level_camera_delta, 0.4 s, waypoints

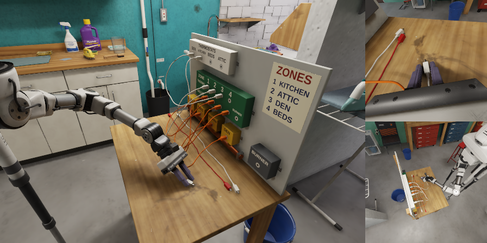R 20 569 511, 61 66 -45, -59 0 -81, 22. Base. Camera 585, 0 52 85, 100 0 0

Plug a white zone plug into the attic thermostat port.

R500500500500500500478 B500500500
